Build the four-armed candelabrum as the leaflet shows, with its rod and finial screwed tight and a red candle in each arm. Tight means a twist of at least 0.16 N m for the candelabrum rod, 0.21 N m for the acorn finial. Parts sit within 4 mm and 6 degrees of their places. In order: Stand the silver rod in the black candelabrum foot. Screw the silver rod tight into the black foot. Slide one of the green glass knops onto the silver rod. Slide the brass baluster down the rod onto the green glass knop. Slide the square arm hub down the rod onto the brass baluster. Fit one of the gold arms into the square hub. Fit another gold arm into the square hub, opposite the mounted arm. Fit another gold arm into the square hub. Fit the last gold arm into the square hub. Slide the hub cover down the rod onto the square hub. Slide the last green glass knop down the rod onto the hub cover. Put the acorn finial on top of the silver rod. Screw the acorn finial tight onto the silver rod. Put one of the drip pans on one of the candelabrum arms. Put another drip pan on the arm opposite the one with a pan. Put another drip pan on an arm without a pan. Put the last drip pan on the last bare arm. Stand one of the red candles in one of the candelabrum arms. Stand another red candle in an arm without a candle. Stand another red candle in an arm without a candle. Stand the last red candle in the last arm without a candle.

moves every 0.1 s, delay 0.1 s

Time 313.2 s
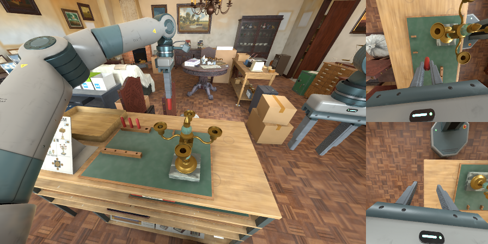C537 R597577314500600500404500528067e659527258 L485564386500600498493498400019e421516331

L547479469499514500500
L547490469499513499500
L545497471500512499500
L533506478500508499500
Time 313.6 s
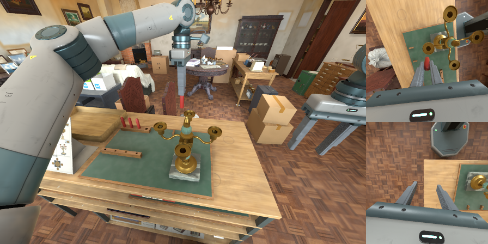C537 R597577314500600500404500528067e659527258 L501557376499600497477497403019e431511331

L520512486500505500500
L508512493
hold
hold
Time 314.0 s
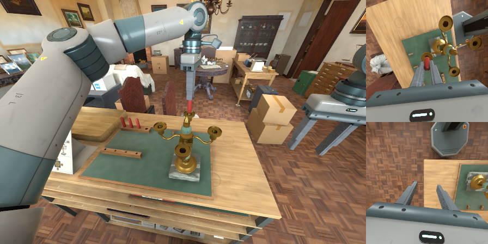C537 R597577314500600500404500528067e658527258 L508560372499600497471497404019e436512332

L498499498500500499500
hold
hold
hold
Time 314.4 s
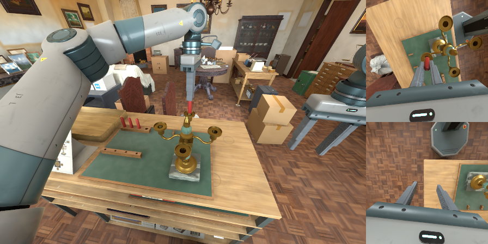C537 R597577314500600500404500528067e659527258 L508561371500600497471497404019e436513332

L499502500
L498504500
L498507500
L498508499
L499509499e502503501
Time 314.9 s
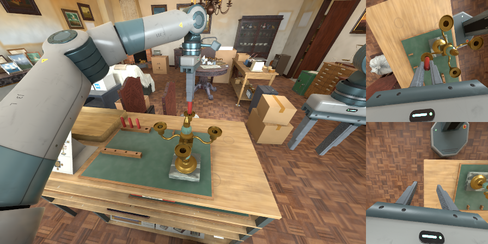C537 R597577314500600500404500528067e659527258 L508562372500600497471497404019e435513332

L499508499
L499506499
hold
hold
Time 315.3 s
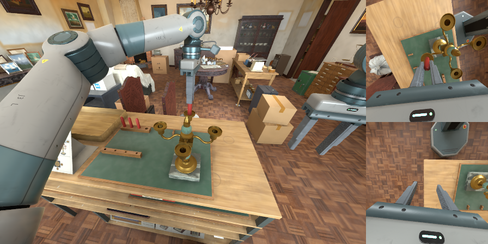C537 R597576314500600500404500528067e659527258 L508565372500600497471497404019e435514332

hold
hold
L499503498
L499508498
L499512498
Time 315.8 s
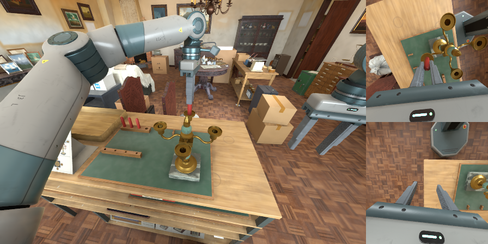C537 R597576314500600500404500528067e659527258 L508565372500600497471497404019e435514332

L498513499
L498512499
L498510498
hold
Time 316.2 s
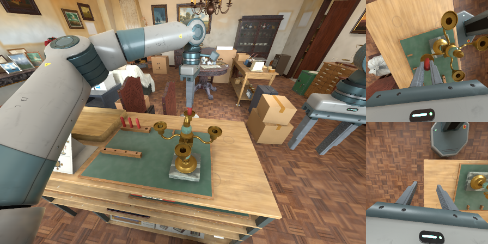C537 R597576314500600500404500528067e659527258 L508569372500600497471497404019e434516333

hold
hold
hold
L499502499499500501515
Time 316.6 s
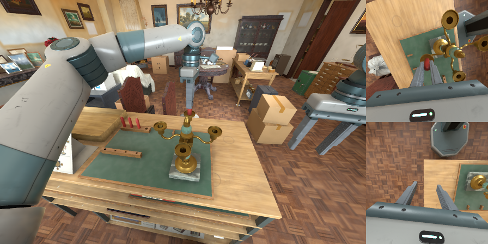C537 R597576314500600500404500528067e659527258 L508571372500600498471498404019e433517333

L499501499499500501512
hold
hold
hold
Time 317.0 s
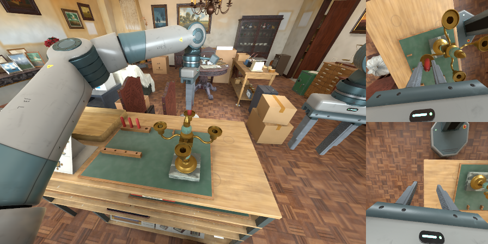C537 R597576314500600500404500528067e659527258 L508571372499600497472497404031e434517333

hold
hold
L499489499
L498477499
L495464500501499499500
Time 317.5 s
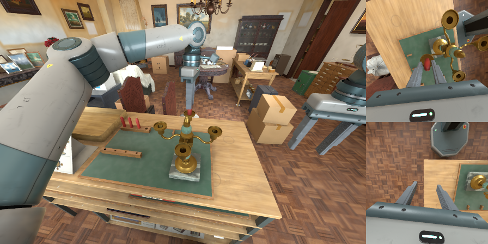C537 R597576314500600500404500528067e659527258 L508570372499600497472497404031e434517333

L488459503501497499500
L472468512501492500500
L455482522500487500500
L443498529500483500500
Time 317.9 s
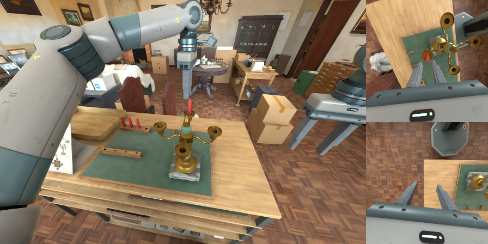C537 R597576314500600500404500528067e658527259 L503558374500600498476498403031e433511331

L440508531500481500511
L440518530501481500500
L442526529501481500500
L443534528501481501500e468519501
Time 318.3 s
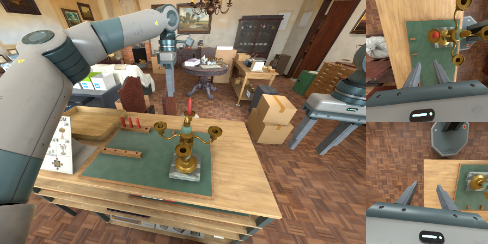C537 R597576314500600500404500528067e659527258 L484561385501600498497498400042e423513331

L445539527501481501500
L446542527501481501500
L446543527501481500500
L446542527501481500500
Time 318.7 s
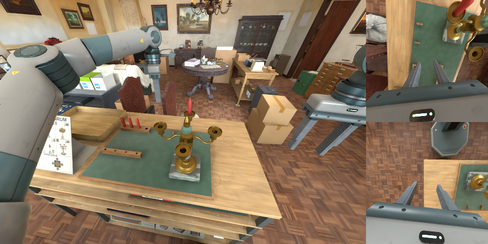C537 R597577314500600500404500528067e659527258 L466575394500600498519498402042e412520331

L447542526501482500500
L447542526501482500500
L447542526501482501500
L447542527501482501500
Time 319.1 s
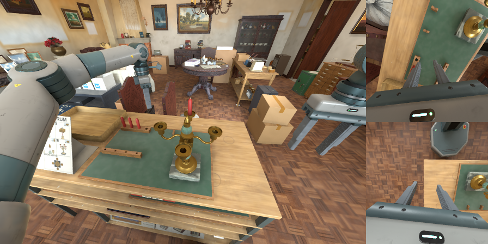C537 R598577314500600500404500528067e659528258 L449589403501600499539498408042e405529331

L447542527501481501500
L447542527501481500500
L449542525501482501500
L456542522502485501500
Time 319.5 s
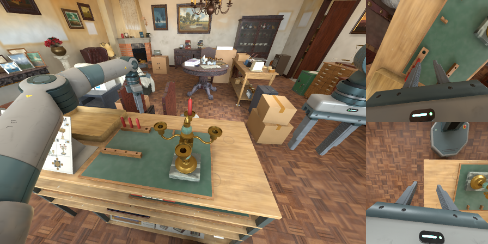C537 R598577314500600500404500528067e659527258 L432603413501600499558499419042e403538332

L466540516502488501500
L479529510
L489515504
hold
